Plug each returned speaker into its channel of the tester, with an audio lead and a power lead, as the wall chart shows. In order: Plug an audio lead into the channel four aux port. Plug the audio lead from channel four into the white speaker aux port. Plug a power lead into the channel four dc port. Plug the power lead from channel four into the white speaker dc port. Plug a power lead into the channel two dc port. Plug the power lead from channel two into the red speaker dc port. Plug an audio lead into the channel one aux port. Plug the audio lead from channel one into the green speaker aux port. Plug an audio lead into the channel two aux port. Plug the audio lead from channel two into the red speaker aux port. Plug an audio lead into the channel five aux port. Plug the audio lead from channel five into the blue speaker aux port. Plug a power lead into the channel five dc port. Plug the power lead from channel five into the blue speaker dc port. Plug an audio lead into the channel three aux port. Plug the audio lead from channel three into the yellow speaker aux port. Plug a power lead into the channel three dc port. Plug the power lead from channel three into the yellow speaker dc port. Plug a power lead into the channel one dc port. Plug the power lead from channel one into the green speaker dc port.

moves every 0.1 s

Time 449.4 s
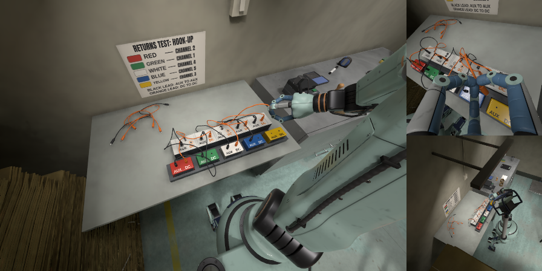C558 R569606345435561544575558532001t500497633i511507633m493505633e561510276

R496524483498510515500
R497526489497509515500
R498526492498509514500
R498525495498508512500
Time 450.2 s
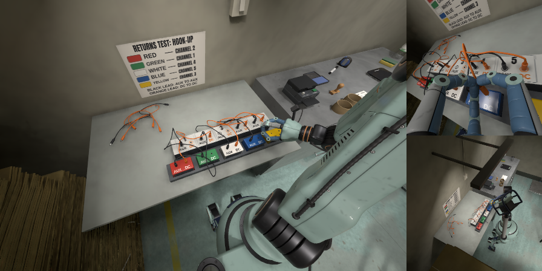C558 R568624341429543555560578516001t500497633i511507633m493505633e580519290

R500504500
hold
hold
hold
R501504498
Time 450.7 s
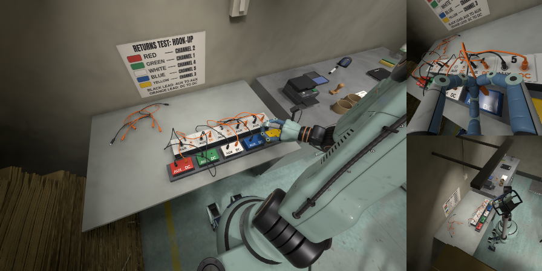C558 R568625341429543556560578516001t500497633i511507633m493505633e581520290

R502507497
R501509497
R498510499
R496511500
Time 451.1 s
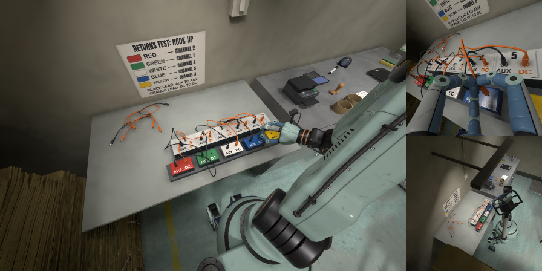C558 R568628340429543556560578516001t500497633i511507633m493505633e583522292

R496511500
R497510500
R497509500
R497508500
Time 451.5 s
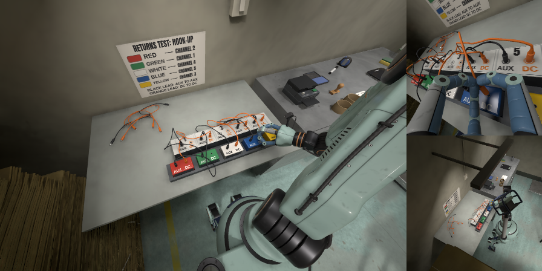C558 R567633340429543556560578516001t500497633i511507633m493505633e586525295

R498506500
R499505500
R499504500i496497497
R501502499498501500500
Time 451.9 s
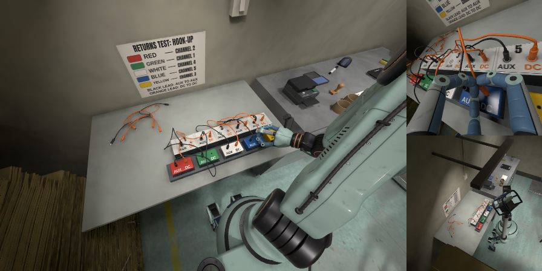C558 R566635340429543556560578516001t500496633i511507633m492505633e587526297

R503500498496502501500
R504500498495503501500
R504500498495503501500
R505499498496502502500
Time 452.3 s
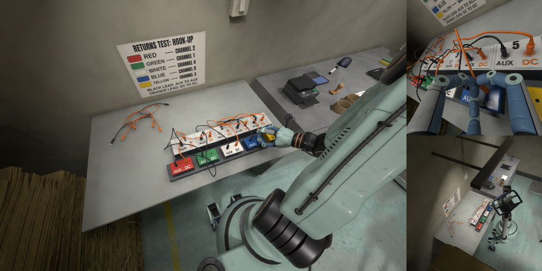C558 R567635339430546555560580509001t500496634i511507633m492505633e586525295

R505500497496502502500
R505500497495502501500
R504500498495502501500m506496496
Rt500506496i495497496m507496495
